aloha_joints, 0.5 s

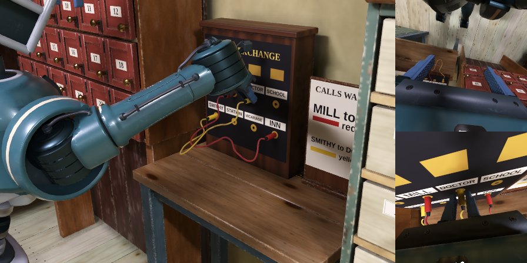R joints 115 24 -112 84 -106 59 66, 652 -107 224, 69 1 -72, 2 -100 0, 20. L joints 169 26 -113 83 -22 115 -122, 259 126 508, 0 0 -100, 0 100 0, 110. Torso joints 337. Base. Camera -221 -896 594, 61 70 -37, 75 -66 -3
[2.944, 0.447, -1.968, 1.443, -0.391, 2.009, -2.125, 1.00, 2.005, 0.421, -1.954, 1.460, -1.844, 1.029, 1.155, 0.18, 0.337, 0.000, 0.000, 0.000]

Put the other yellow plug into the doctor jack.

[2.944, 0.447, -1.968, 1.443, -0.391, 2.009, -2.125, 1.00, 2.091, 0.485, -1.925, 1.610, -1.822, 1.111, 1.206, 0.68, 0.337, 0.000, 0.000, 0.000]
